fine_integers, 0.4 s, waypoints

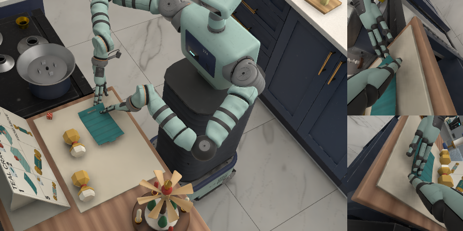R 475 -197 16, 15 -23 -96, 52 85 -12, 24, tips 47 87 63, 21 119 83, 4 128 86. L 475 -5 6, 18 21 -96, -45 88 11, 25, tips 47 -87 62, 22 -121 81, 2 -129 86. Base. Camera 1045 838 1433, -43 -42 -80, -79 60 11
47541,-19708,1606,7699,28131,-2757,2363,4665,8719,6281,2150,11917,8336,395,12767,8625,47536,-496,621,-6629,28260,2386,2495,4669,-8742,6239,2227,-12102,8072,212,-12891,8589,0,0,0

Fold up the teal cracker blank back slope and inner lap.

47681,-17961,2329,7642,28150,-2761,2548,4671,8738,6295,2321,12047,8180,540,12985,8055,47546,-468,366,-6681,28288,2603,2399,4672,-8762,6239,2266,-12050,8134,650,-13111,7927,32,40,9
